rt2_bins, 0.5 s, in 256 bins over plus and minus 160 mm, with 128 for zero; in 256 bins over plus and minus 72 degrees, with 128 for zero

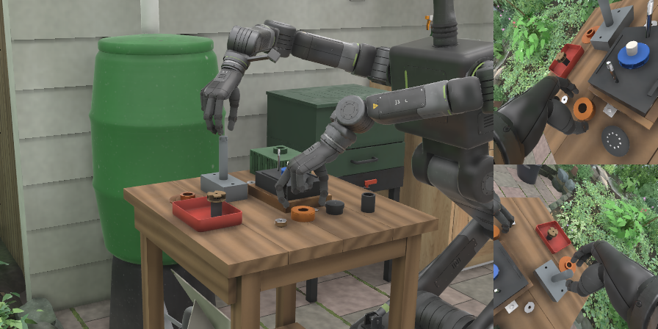R 652 -111 171, 0 0 -100, 90 43 0, 38, tips 15 21 124, 24 73 126, 6 73 125, -10 40 66, -21 39 59. L 580 130 43, 0 0 -100, -91 43 0, 66, tips 15 -6 125, 24 -87 126, 7 -87 126, -10 -41 66, -21 -39 59. Base. Camera 1424 1340 519, -48 -84 -26, -87 50 1

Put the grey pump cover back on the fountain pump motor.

0 128 128 96 128 128 128 191 128 137 127 127 123 127 128 123 127 128 128 127 128 128 127 127 127 112 128 128 128 93 128 127 128 127 130 128 128 129 128 128 128 128 128 128 128 128 128 128
